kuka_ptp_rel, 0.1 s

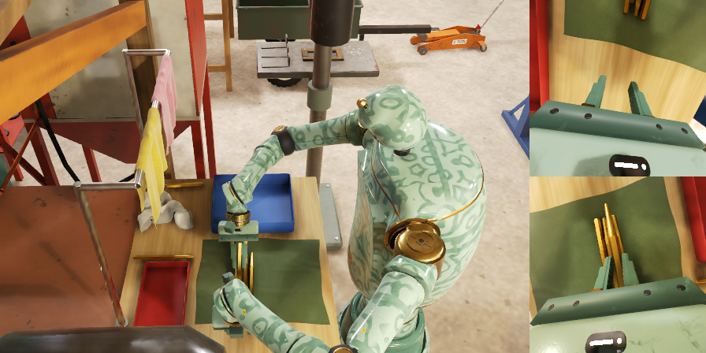R joints 70 23 -74 95 101 -81 -2, 469 19 55, -1 50 -86, 100 0 -1, 17. L joints 93 59 -97 106 120 -82 -21, 463 248 79, -1 -26 -97, -100 0 1, 40. Torso joints 329. Base. Camera 403 972 1235, -1 -75 -66, -100 1 0

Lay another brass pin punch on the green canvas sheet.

R: GRIP(8.1)
